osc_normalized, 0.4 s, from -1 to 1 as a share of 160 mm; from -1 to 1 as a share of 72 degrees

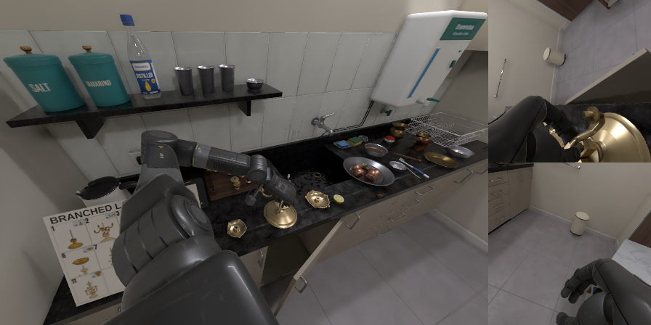R 96 -732 221, 9 32 -94, 96 -27 0, 19, tips 15 30 124, 23 64 125, 7 64 125, -10 40 66, -22 39 59. L 399 346 132, 33 24 -91, -50 86 5, 4, tips 14 -36 123, 21 -54 124, 7 -56 125, -10 -43 55, -22 -42 51. Base. Head 57 38. Camera 35 71 668, 43 66 -61, 84 -54 0

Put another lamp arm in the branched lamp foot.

[0.000, 0.000, 0.000, 0.000, 0.000, 0.000, 0.60, 0.000, 0.000, 0.000, 0.000, 0.000, 0.000, 0.000, 0.000, 0.000, 0.000, 0.000, 0.000, 0.000, 0.000, 0.000, 0.003, 0.003, -0.052, 0.000, 0.000, 0.000, 1.00, 0.000, 0.000, 0.000, 0.000, 0.000, 0.000, 0.000, 0.000, 0.000, 0.000, 0.000, 0.000, 0.000, 0.000, 0.000, 0.000, 0.000, 0.000, 0.000, 0.000]
